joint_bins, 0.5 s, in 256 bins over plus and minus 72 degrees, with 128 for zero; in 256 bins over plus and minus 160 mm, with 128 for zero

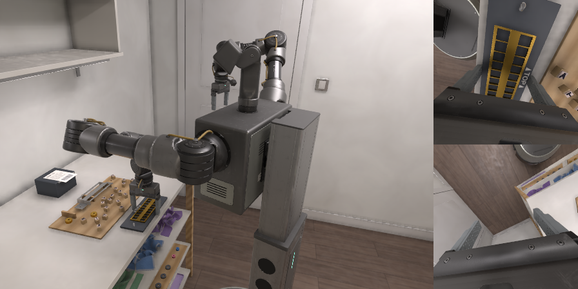R joints -18 135 23 113 -70 38 136, 420 -447 329, 0 0 -100, 0 100 0, 110. L joints 92 15 -114 117 -68 -8 118, 411 121 14, -1 1 -100, 95 31 0, 94. Torso joints 705. Base. Camera -340 833 742, 47 -79 -39, -85 -53 4

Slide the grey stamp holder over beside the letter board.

127 128 128 128 128 127 129 255 128 128 127 128 128 128 128 248 130 128 128 128
